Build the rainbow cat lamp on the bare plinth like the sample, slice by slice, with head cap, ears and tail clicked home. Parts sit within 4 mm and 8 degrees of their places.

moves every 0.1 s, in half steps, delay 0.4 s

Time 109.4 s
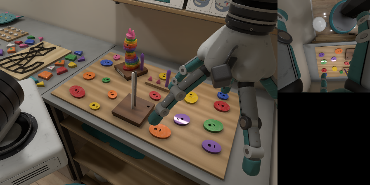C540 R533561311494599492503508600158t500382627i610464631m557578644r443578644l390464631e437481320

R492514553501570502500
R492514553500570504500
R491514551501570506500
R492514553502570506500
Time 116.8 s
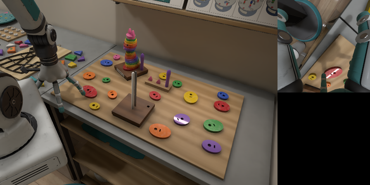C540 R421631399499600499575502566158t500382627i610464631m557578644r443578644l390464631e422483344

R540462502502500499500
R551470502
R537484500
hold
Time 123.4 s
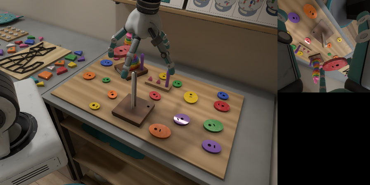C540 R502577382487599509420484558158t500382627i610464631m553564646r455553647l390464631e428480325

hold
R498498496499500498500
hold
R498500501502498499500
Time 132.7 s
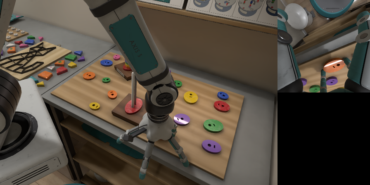C540 R515636344502600505536495593158t500382627i610464631m545558647r454560647l390464631e459489329

R498466501499492498500
R500450504502484499500
R500436511502476499500
R498426516502466499500
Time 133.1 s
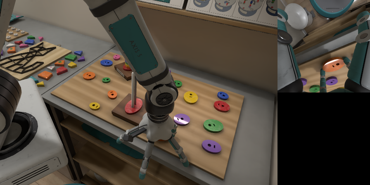C540 R515636344502600505536495593157t500382627i610464631m545554647r455555647l390464631e459489329

R496420521504456500500
R498420525504452500500
R498422527504448500500
R497426528505446502500
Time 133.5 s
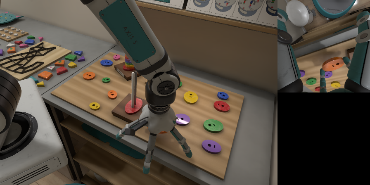C540 R515626346502600506524494597155t500382627i610464631m545553646r456553646l390464631e451485327

R497428528505446502500
R496428532505448502500
R495428535505446502500
R494430537506446504500
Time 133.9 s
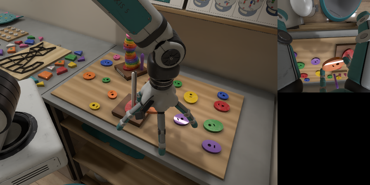C540 R515609351500600509489491599155t500382627i610464631m545553646r456553646l390464631e439482326

R494432542504448505500
R493440549503454503500
R490448554503458503500
R490464554503466503500
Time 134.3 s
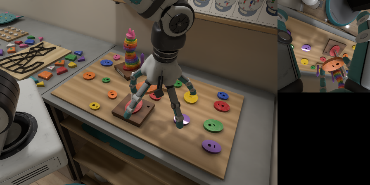C540 R514594359494599511450488586155t500382627i610464631m545553646r456553646l390464631e433481325

R490482552502474504500
R492502543502482504500
R495514528503488501500
R497510512
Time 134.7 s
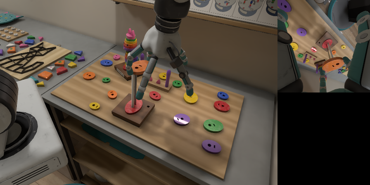C540 R512580369488599510423485562155t500382627i610464631m545553646r456553646l390464631e433481325

hold
hold
hold
R501512502502494504500
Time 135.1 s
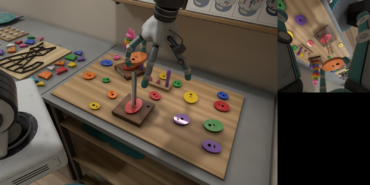C540 R510580379485599508415483550155t500382627i610464631m545553646r456553646l390464631e436481328

R503526503502488506500
R503532503
R500532500500496500500
R498526496
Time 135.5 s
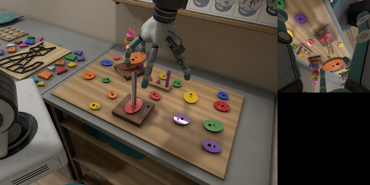C540 R510580379485599509415483549155t500382627i610464631m545553646r456553646l390464631e436481329

R498520496
R498516496
R499514498
R499514498
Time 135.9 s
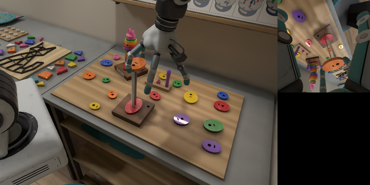C540 R511587380482598509412480544155t500382627i610464631m545553646r456553646l390464631e440483331

R499516498
R499530498
R498548496
R499564498
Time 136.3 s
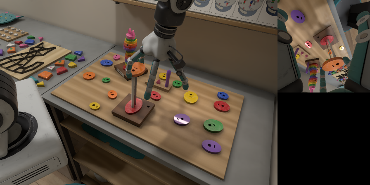C540 R511591380483598508412481544155t500382627i610464631m545553646r456553646l390464631e442483332

R499576498
R499582498
R498580496
R498572496
